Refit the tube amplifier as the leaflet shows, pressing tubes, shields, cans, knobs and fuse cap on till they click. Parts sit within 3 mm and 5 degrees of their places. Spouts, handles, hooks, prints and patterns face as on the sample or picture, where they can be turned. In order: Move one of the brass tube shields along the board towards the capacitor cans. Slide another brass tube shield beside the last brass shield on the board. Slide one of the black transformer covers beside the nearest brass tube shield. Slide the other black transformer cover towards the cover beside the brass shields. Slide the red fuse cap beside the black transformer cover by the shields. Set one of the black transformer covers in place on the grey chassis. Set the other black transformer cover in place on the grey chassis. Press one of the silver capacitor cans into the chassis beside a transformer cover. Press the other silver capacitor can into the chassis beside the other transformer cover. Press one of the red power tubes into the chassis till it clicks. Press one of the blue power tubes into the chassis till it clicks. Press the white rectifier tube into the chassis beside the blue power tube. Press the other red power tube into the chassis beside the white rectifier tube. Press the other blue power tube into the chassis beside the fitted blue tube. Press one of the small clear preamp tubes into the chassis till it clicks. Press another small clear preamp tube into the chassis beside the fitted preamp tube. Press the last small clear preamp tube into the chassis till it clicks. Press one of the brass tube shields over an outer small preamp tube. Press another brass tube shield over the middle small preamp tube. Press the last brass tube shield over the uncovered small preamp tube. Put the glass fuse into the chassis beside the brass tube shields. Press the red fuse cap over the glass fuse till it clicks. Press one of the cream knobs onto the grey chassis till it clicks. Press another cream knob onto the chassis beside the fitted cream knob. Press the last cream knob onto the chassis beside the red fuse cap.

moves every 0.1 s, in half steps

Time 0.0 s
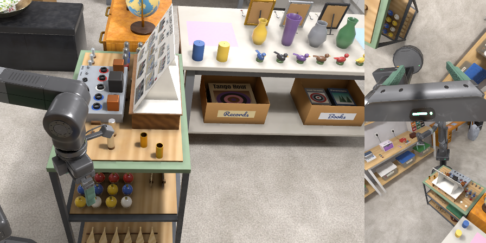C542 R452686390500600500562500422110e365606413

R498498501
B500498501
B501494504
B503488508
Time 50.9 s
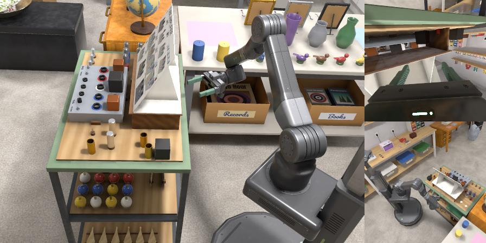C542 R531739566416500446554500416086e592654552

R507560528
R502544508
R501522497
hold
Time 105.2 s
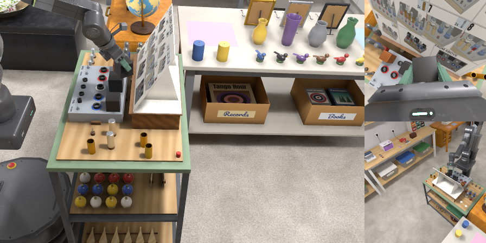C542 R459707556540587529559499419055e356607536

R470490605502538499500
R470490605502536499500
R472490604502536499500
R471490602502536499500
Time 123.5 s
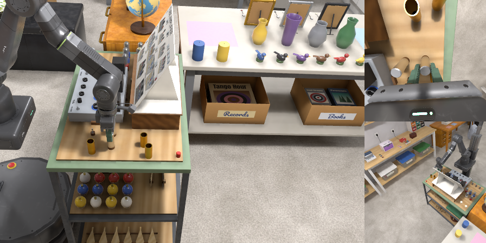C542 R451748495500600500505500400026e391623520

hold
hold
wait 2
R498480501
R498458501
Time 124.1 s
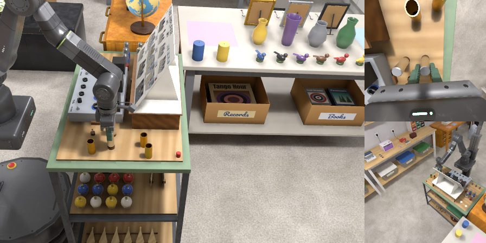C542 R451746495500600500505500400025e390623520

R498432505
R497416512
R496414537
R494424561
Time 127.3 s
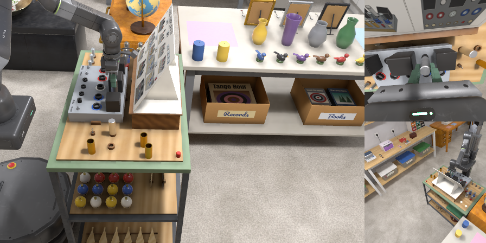C542 R447730553500600500505500400025e374615545

R497520499
R497520499
R497520499
R499522498
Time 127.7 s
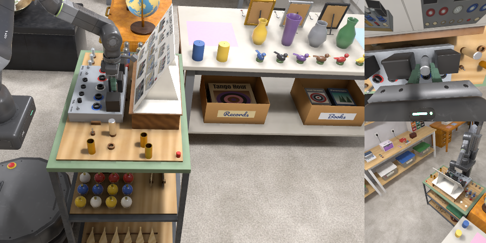C542 R447734553500600500505500400025e376616546

R499520498
R499528498
hold
hold
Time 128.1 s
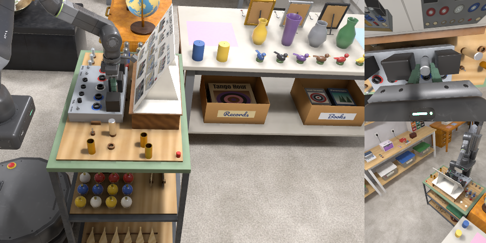C542 R447734553500600500505500400025e377616546

R497528499
hold
R497526499
R497514499
R497502499500500500510
R497500499500500500508
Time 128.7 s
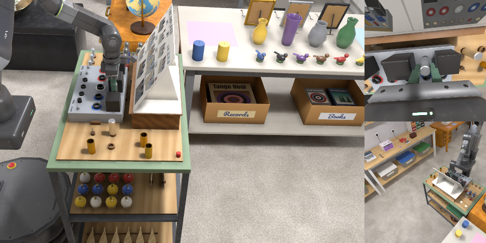C542 R447734553501600500505500400025e376616546

hold
R499498498
hold
R497498499
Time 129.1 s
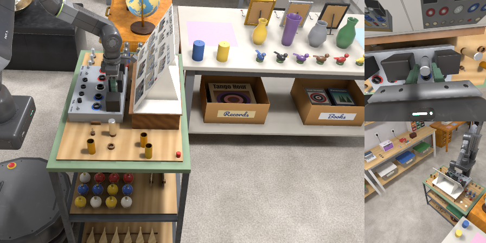C542 R447734553500600500505500400033e376616546

hold
hold
hold
R499480498
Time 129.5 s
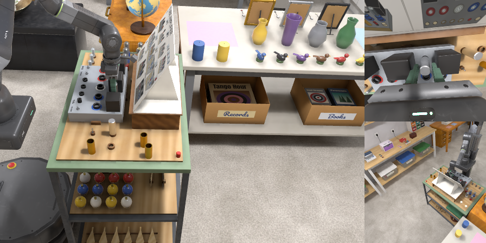C542 R447734553500600500505500400033e376616546

R499460498
R499434494
R499422483499500503500
R501442451499500507500
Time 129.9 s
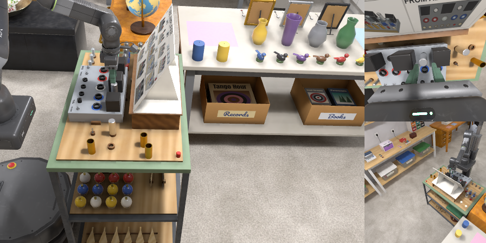C542 R447720551499600500505500400033e370613543

R502480421500500509503
R505514404501500511500
R504532403499500512500
R504540403499500512500
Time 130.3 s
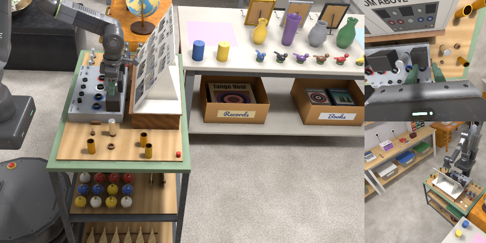C542 R448723534492600500505500400036e375614537

R505540404498500510500
R503542410498500510500
R501544424498500510500
R502544453
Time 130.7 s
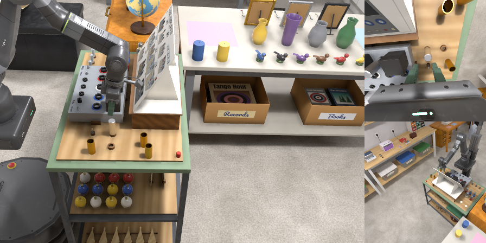C542 R450733513484599499505500400036e385619530

R499538480
R496522495
R497506499
hold
hold
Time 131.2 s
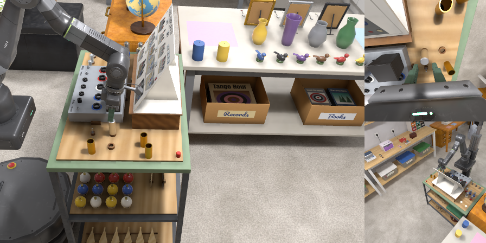C542 R450737512484599499505500400036e389621529

hold
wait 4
R498514501
R498528501
R498536501
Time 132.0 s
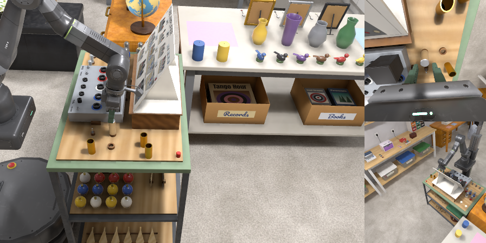C542 R450739512484599499505500400036e390622529

R498534501
R498522501
hold
hold
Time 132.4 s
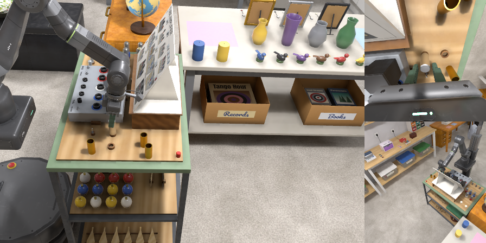C542 R450745512484599499505500400036e393624529

R498498501500500500476
hold
hold
hold
hold
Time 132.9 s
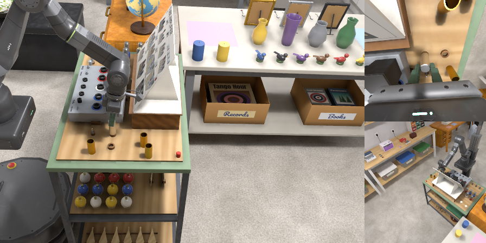C542 R450745512484599499505500400025e393624529

hold
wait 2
R497478499
R497454499
R498422501
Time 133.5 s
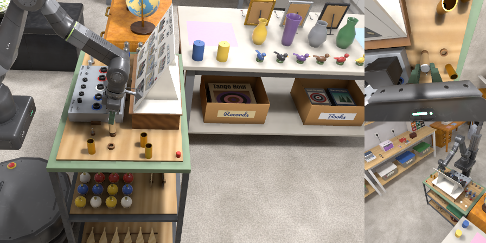C542 R450741512484599499505500400025e390622529

R500402504
R500394518
R501400539
R504424569502500499500
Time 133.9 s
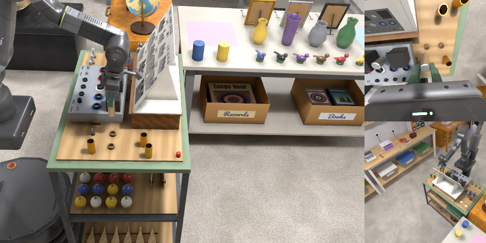C542 R450720516484599499505500400025e380616531

R507450594501500497500
R509466607
R509472611
R507474612501500497500
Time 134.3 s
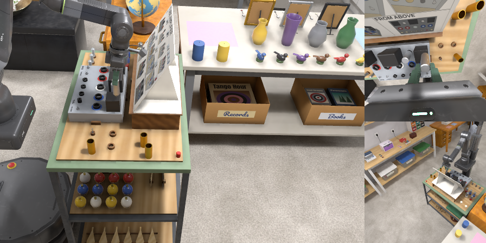C542 R452712535485599499505500400025e376615538

R506474610
R508472609
R510474608502500499500
R508474609501500497500
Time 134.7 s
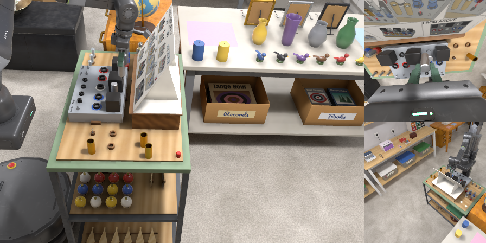C542 R454706561486599499505500400025e376616547

R506472610
R506474610501500497500
R509484607
R507516590
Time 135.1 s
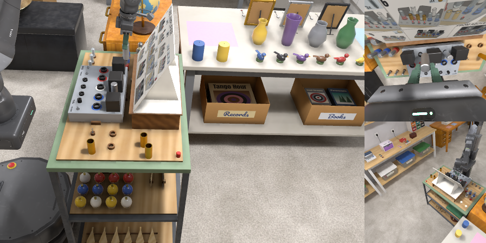C542 R456701582488599499505499400025e378619556

R505550566502500499500
R501558535
R498546510
R496524497
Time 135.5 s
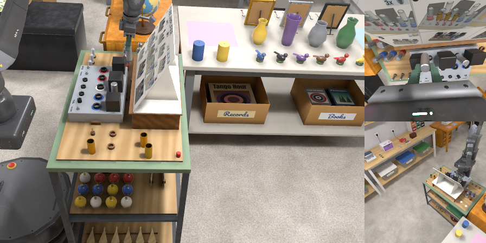C542 R457712595488599499505500400025e382623562

R498508496
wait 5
R498498496
hold
hold
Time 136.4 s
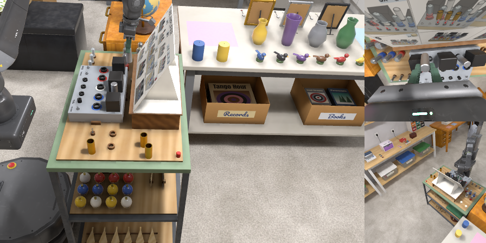C542 R457713594488599499505500400025e382624562

hold
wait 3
R496518497
R496540497
R496556500
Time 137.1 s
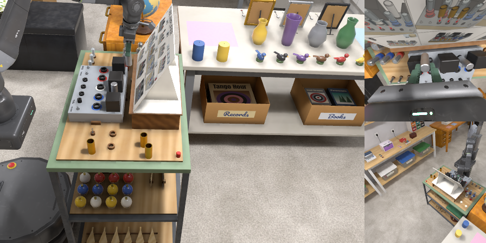C542 R457719594488599499505500400025e383624563

R496562500501500497500
R495564498501500493500
R496558497500500487500
R499550498502500481500
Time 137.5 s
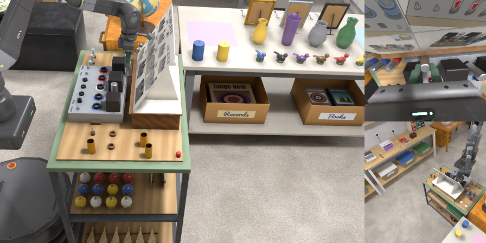C542 R457731594493600500505500400025e385626565

R502542499502500477500
R503538496501500475500
R502538499500500478500
R503536507501500484500
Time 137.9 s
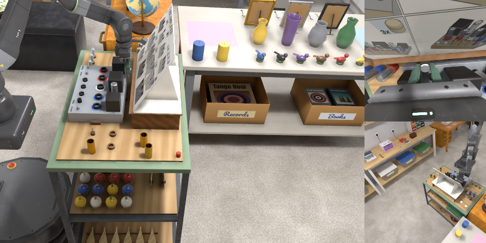C542 R457741594511599501505500400025e383626566

R505532520501500488500
R502518532
R499504545
R498496547500500504500
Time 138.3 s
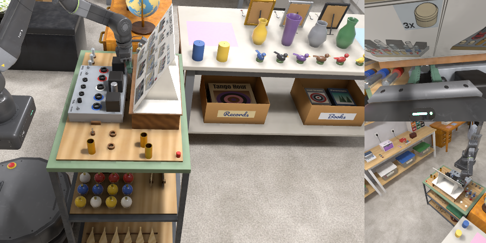C542 R458745602514599501505500400025e384628571

R496498542500500509500
R496498533502500513500
R494496525501500515500
R495496522500500518500
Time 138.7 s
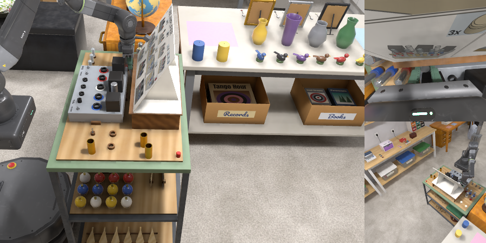C542 R457744609504600500505500400025e386632575

R497496526499500516500
R497498530499500512500
R496496533501500506500
R495498522
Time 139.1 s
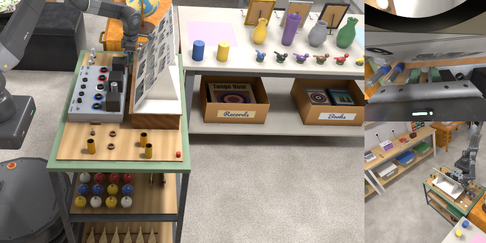C542 R457744616497600500505500400025e389636579

R496496506
R497486493502500495500
R496472487500500491500
R493454490500500496500
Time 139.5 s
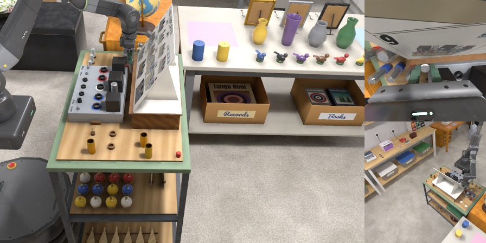C542 R456741615500600500505500400025e387634577

R491444495500500504500
R495446498500500513500
R496454497499500521500
R499454498499500521500
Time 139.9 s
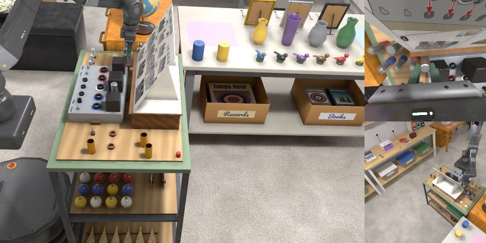C542 R456730615490599500505500400025e386632575

R499446498499500516500
R501436497500500509500
R501434497
R499442498
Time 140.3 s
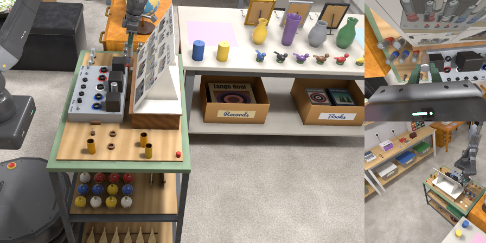C542 R456717615484599500505500400025e387632574

R499454498
R499472498
hold
hold
hold
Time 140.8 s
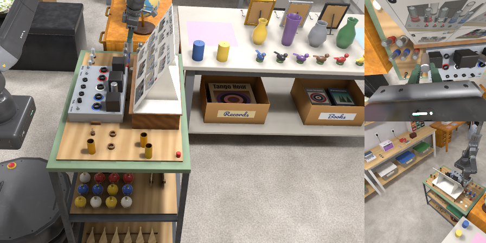C542 R456713615484599499505500400025e386631573

hold
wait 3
R496480491
R489466477
R474474446
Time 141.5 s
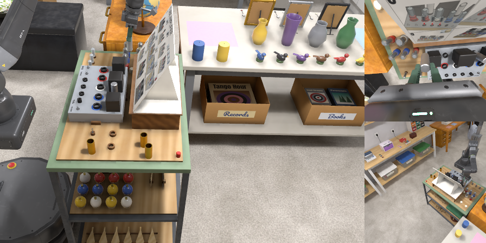C542 R456710613484599500505500400025e384629572

R462492416
R457508401498500501500
R456522403
R467552425
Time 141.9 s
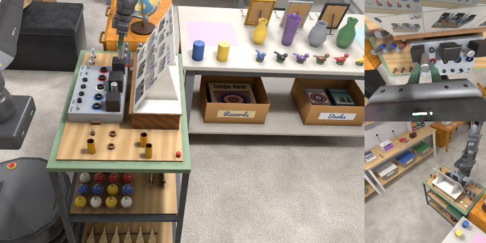C542 R447711595484599499505500400025e377620561

R479574452
R490570478
R495550494
R497524499
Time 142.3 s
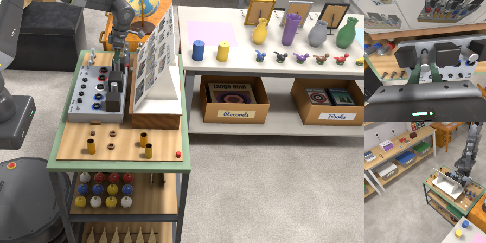C542 R445725588484599499505500400025e379621560

hold
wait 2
R499498498
hold
R499498498
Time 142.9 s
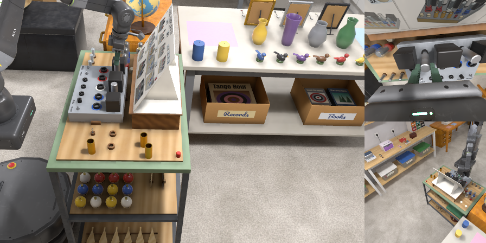C542 R445726588484599499505500400025e379621561

R499498498
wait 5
R499506498
R499514498503500501500
R497520499
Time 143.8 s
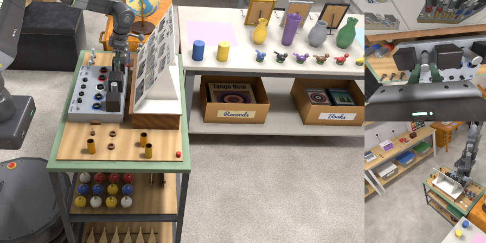C542 R445727588484599499505500400025e380622561

R497520499
R497520499
R499518498
R498522496
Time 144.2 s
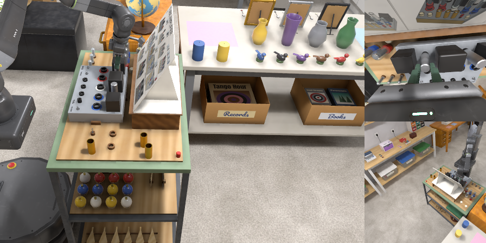C542 R445731589484599500505501400025e381623562

R498530496
R497530499
hold
hold
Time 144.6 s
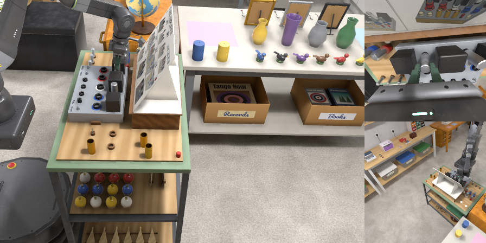C542 R445732588484599500505501400025e382623562

R497512499500500500500
R497502499500500500510
R497500499500500500508
hold
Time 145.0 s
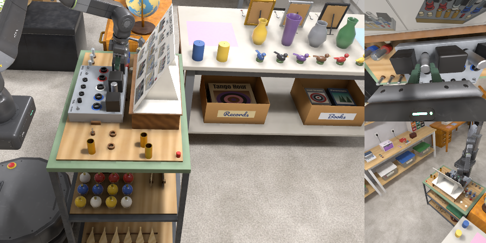C542 R445732588484599500505501400027e381623562

hold
hold
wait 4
R496496497
hold
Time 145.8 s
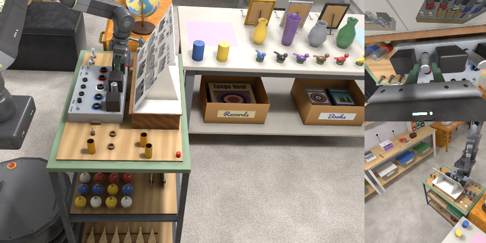C542 R445732589484599500505501400033e381623562

hold
R499500498
R499496498
R497478499
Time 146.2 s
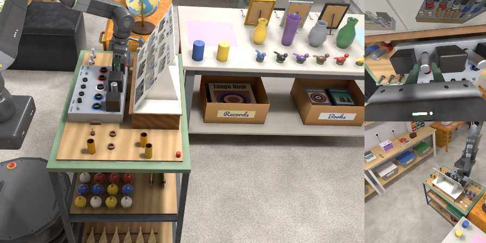C542 R445732588484599500505501400033e381623562

R500456504
R506442526499500498500
R515440555500500496500
R524466582501500493500
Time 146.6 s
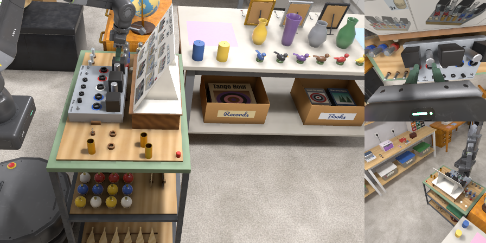C542 R446723592485599499505500400033e378621562

R529500597501500493507
R531520607501500493500
R531522607501500493500
R530520605500500491500
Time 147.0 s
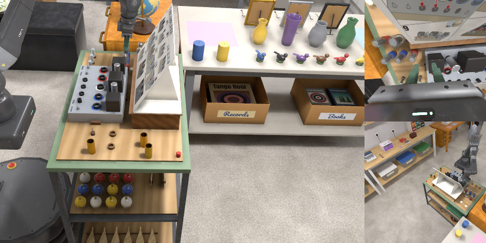C542 R453723616490600500505500400033e384630574

R530520605500500491500
R531520607503500492500
R531522607503500492500
R529520603503500492500
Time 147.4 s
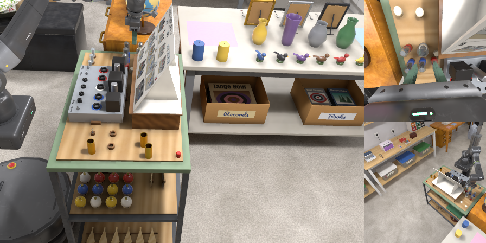C542 R459727637495600500506500400040e389644589

R527520594501500493500
R519524564501500493500
R509530533
R502518510
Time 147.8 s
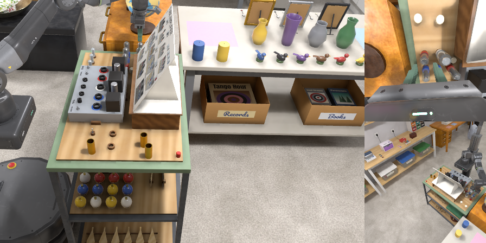C542 R465733654500600500506500400040e392657598

hold
hold
hold
hold
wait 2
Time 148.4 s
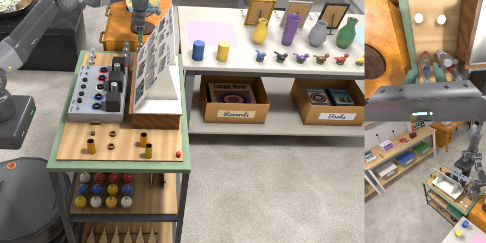C542 R465734655500600500506500400040e392658599

R496512497
R496526497
R497538499
R499538498
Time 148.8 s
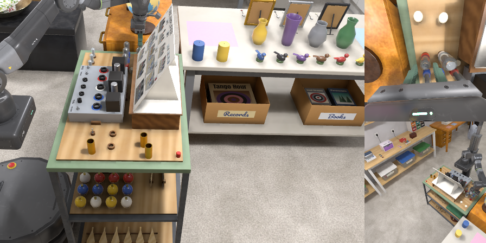C542 R465740655500600500506500400040e393659599

R498536496
R498530496
R497516499
R497504499
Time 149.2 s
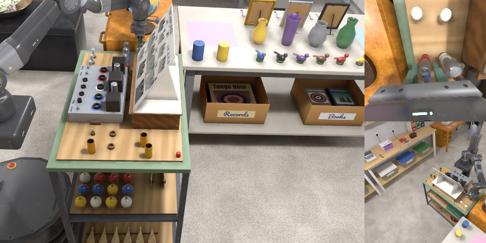C542 R465746655500600500506500400040e394661600

hold
R499498498500500500475
R499496498
hold
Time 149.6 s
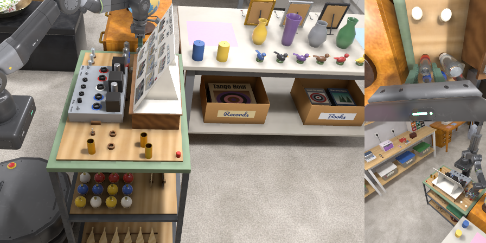C542 R465746655500600500506500400029e394661600

hold
hold
hold
R499476498
R499452498
